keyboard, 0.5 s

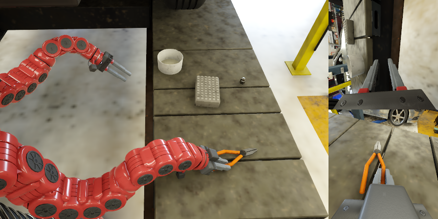R 212 746 374, 72 67 20, 27 0 -96, 11. L -173 756 825, 76 64 -9, -65 75 -14, 28. Camera 1810, 0 77 64, 100 -1 0

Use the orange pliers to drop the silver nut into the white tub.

R> r31 s1 x11
